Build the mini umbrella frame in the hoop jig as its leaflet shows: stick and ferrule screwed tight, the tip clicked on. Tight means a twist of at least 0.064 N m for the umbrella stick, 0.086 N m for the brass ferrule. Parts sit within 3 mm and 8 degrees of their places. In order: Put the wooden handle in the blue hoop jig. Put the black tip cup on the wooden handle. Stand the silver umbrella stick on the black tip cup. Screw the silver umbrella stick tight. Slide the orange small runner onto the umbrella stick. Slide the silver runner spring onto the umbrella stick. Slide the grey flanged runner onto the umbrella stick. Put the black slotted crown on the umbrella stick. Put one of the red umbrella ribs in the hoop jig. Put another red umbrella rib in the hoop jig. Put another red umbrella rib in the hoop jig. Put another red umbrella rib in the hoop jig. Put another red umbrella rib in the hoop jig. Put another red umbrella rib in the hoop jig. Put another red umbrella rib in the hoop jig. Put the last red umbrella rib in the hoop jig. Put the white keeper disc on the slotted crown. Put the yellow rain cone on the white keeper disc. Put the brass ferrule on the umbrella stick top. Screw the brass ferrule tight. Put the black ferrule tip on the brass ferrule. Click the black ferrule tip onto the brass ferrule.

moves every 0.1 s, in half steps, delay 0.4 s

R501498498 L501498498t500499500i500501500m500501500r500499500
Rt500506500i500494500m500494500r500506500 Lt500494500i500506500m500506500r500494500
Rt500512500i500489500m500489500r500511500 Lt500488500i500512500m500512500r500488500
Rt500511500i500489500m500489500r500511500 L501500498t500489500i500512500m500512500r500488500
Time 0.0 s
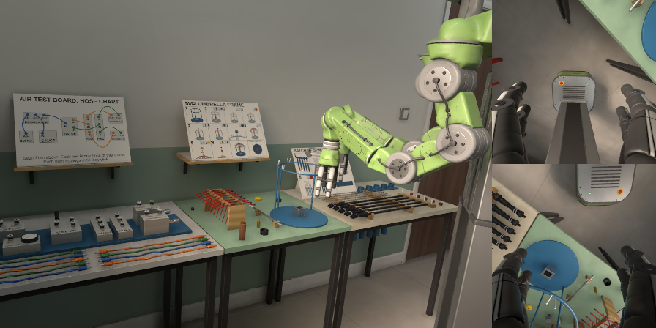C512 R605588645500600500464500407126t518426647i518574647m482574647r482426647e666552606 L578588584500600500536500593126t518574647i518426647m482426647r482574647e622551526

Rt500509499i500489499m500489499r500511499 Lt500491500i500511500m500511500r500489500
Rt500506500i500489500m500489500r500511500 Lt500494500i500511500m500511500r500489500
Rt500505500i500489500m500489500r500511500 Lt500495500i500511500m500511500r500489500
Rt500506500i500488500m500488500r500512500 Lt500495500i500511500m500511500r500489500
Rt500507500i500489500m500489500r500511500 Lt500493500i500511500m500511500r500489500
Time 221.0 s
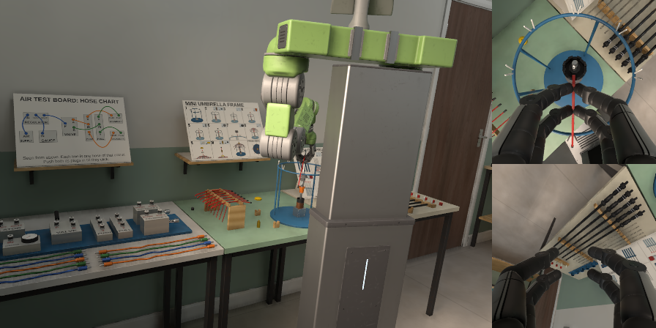C512 R679560675521588541405509530040t518472647i518527646m482527646r482473646e640560601 L572580677509593535596500474000t518506646i518492646m482492646r482506646e542545586

Lt500501500i500501500m500501500r500499500
Li500499500m500499500r500501500
Lt500502500i500499500m500498500r500501500
Li500498499m500498499r500502499
Lt500502499i500498499m500498499r500502499
Lt500502500i500498500m500498500r500502500
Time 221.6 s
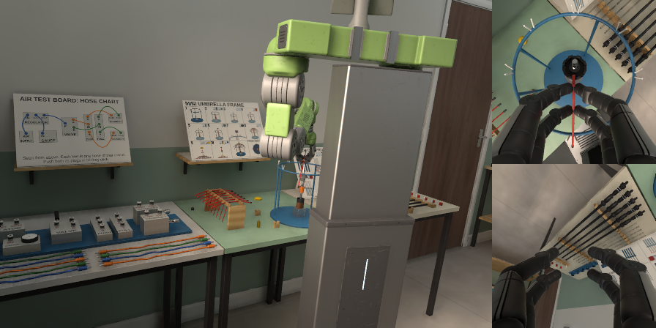C512 R679560675521588541405509530040t518472647i518527646m482527646r482473646e640560601 L572580677509593534596500474000t518507646i518491647m482491646r482507647e542545586

Lt500502500r500502500
Lt500502500r500502500
Lt500502500r500502500
L499496496
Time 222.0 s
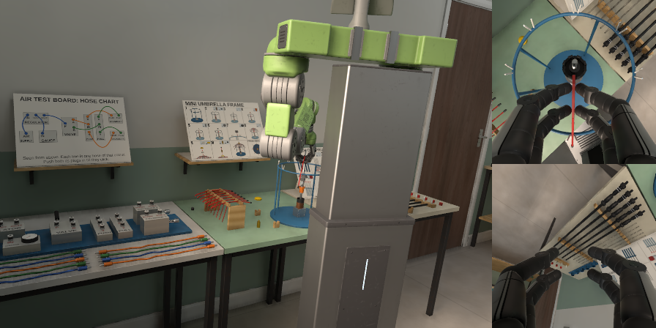C512 R679560675521588541405509530040t518472647i518527646m482527646r482473646e640560601 L572580677509593534596500474004t518509646i518489646m482489646r482509646e542545586

L498490494
L494480491
L490466486499496498500
L478468481497486497500t500502500i500498500m500498500r500502500
L461480478496474493500
L443500474495460489500
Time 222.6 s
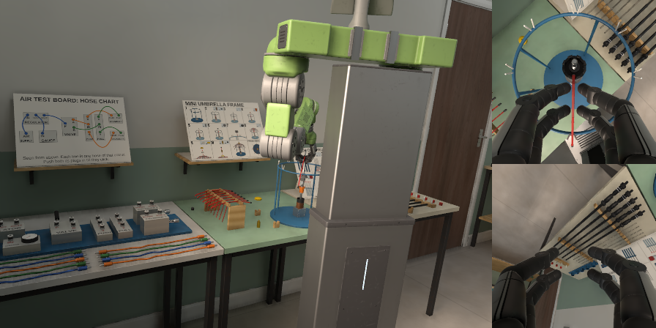C512 R679560675521588541405509530040t518472647i518527646m482527646r482473646e640560601 L572580677509593534596500474009t518512646i518488647m482488646r482512646e542545586

L431516473492450488500
L426526471490446486500
L422534472492446486500
L421538470492446488500
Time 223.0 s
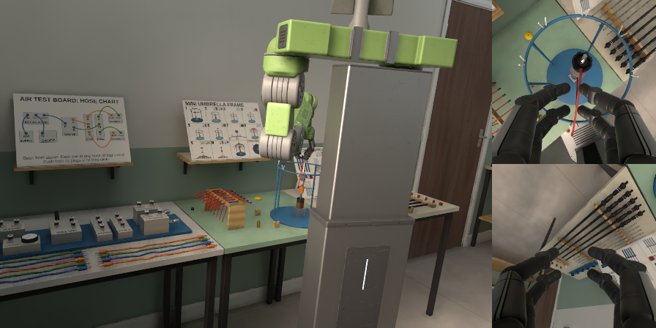C512 R679560675521588541405509530040t518472647i518527646m482527646r482473646e640560601 L568574674509594534599497483011t518514646i518487647m482487646r482513646e540544584

L419542470492444488500
L419544470492444488500
L419546470491444488500
L422546472491444490500
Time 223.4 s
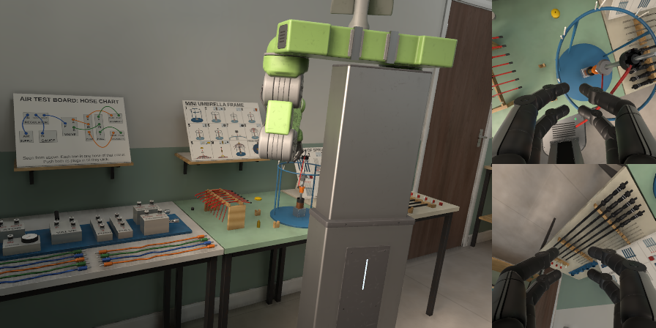C512 R679560675521588541405509530040t518472647i518527646m482527646r482473646e640560601 L555578669507595532598488516013t518514646i518486647m482486646r482514646e534549578

L424542473493444489500
L429542474493444489500
L433538475493444489500
L435538474493444489500
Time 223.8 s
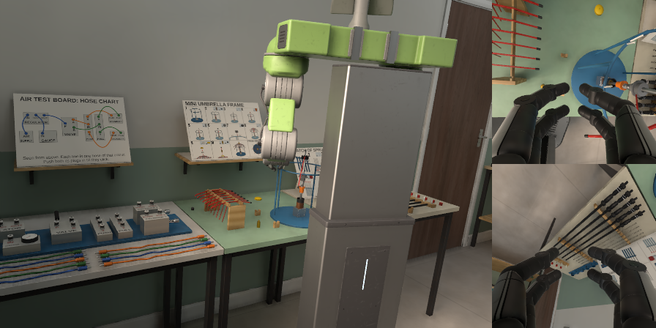C512 R679560674521588541405509530040t518472647i518527646m482527646r482473646e640560601 L536589662503596528579480559013t518514646i518486647m482486646r482514646e529555572

L433540475492444488500
L433540475492446488500
L433538475493446489500
L431540473491444490500
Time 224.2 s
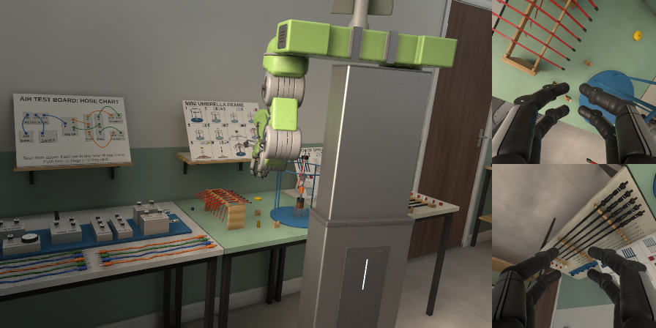C512 R679560675521588541405509530040t518472647i518527646m482527646r482473646e640560601 L520597657501597524546479586013t518514646i518486647m482486646r482514646e525559568

L429540474491444490500
L431540473493446489500
L433540475493446489500
L442534478494454491500
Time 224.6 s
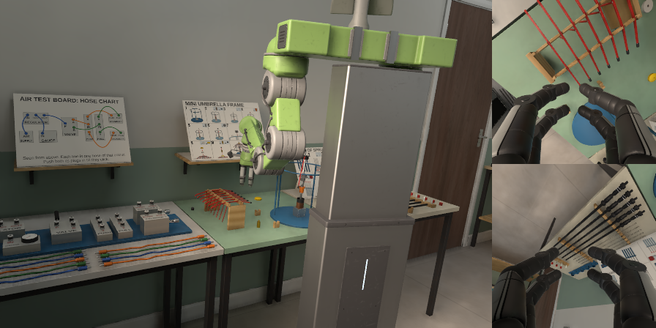C512 R679560675521588541405509530040t518472647i518527646m482527646r482473646e640560601 L506606652501598519507481598013t518514646i518486647m482486646r482514646e522562567

L456524483496468495500
L474514488499482496500
L490504494499492498500
hold
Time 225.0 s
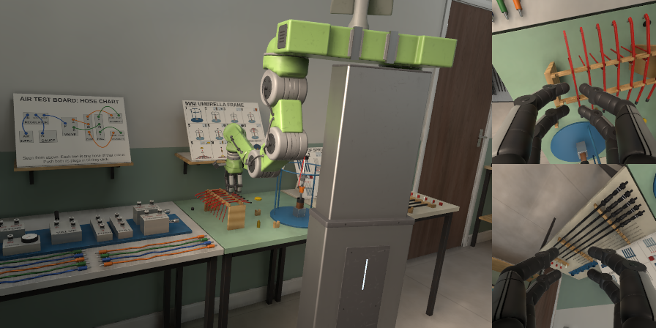C512 R679560675521588541405509530040t518472647i518527646m482527646r482473646e640560601 L494614647503599514471487595013t518514646i518486647m482486646r482514646e518565567

hold
hold
hold
hold
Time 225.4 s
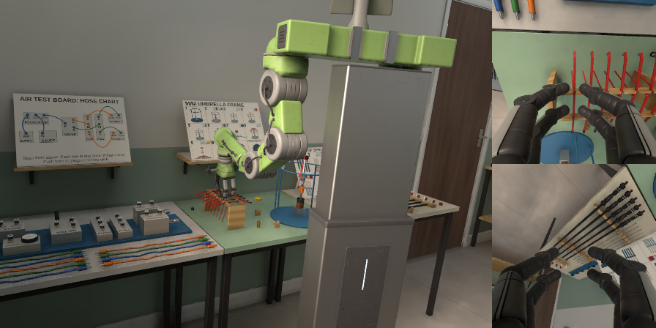C512 R679560674521588541405509530040t518472647i518527646m482527646r482473646e640560601 L486619644505599512451492587013t518514646i518486647m482486646r482514646e516566568

L502500499
hold
hold
hold
L500510500
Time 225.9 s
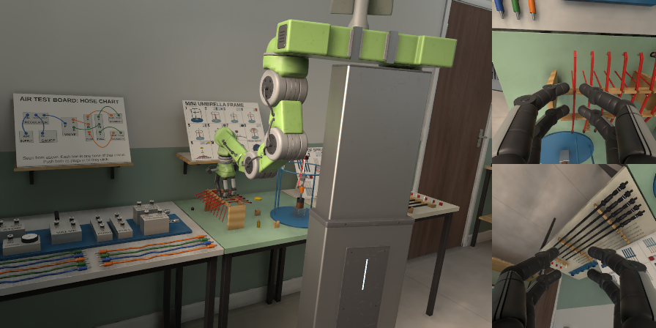C512 R679560675521588541405509530040t518472647i518527646m482527646r482473646e640560601 L486619644504599512451492587013t518514646i518486647m482486646r482514646e516566568

L502520501
L503530503
L504532505501498502500
L501526504
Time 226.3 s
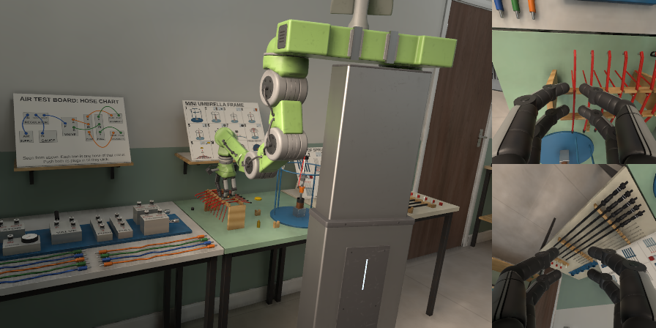C512 R679560674521588541405509530040t518472647i518527646m482527646r482473646e640560601 L486619645504599512451492587013t518514646i518486647m482486646r482514646e516566568

L500516500
L499506498
hold
L499500498
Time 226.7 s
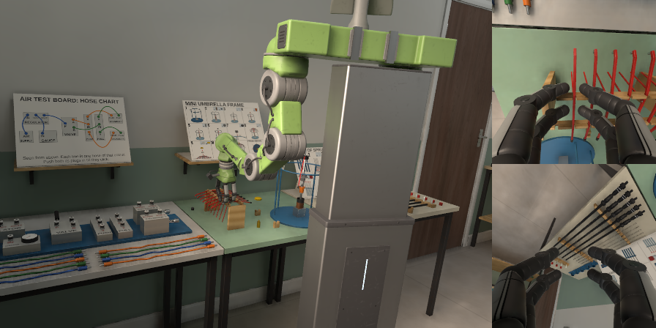C512 R679560675521588541405509530040t518472647i518527646m482527646r482473646e640560601 L487625646504599512450492586013t518514646i518486647m482486646r482514646e516568568

Lt500498500i500503500m500502500r500498500
Lt500496500i500505500m500504500r500496500
Lt500496500i500505500m500504500r500496500
Lt500496500i500505500m500504500r500496500
Lt500496500i500505500m500504500r500496500
